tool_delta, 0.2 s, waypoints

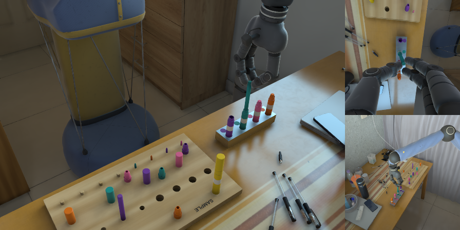R 217 489 740, -7 100 6, -57 -9 82, 0, tips 0 -12 177, 15 14 178, -15 9 177. Base. Camera 686, 0 64 77, 100 0 0

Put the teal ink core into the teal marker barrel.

R500498511500500500499t500503499i500496499m500500500 B500500500
